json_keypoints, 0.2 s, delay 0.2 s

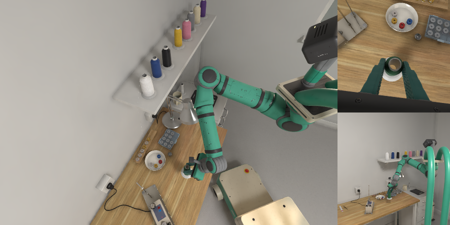R 84 514 178, 33 35 -88, 75 -66 1, 38. Camera -188 646 1187, 56 -13 -82, -32 -94 -7
{"arm": {"points": [44.5, 471.9, 283.5, 61.9, 533.6, 178.0, 105.4, 495.3, 178.7]}}

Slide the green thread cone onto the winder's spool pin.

{"arm": {"points": [41.1, 567.3, 300.8, 36.2, 629.8, 195.6, 82.3, 615.0, 195.8]}}
